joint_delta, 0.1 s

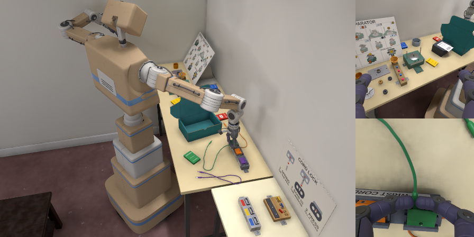R joints 70 73 -97 78 -63 0 32, 299 -561 29, -1 0 -100, 46 89 -1, 1, tips 0 -9 128, 0 8 129. L joints 77 116 -64 113 -46 58 159, 284 420 395, 47 -75 -46, -82 -57 8, 126, tips 0 75 146, 0 -74 147. Torso joints 575. Base. Camera -646 -1243 1159, 49 60 -63, 76 -65 -3

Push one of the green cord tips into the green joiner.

R503489501476501505490499t500515488i500473478 L500499501500500499501500 B500500500
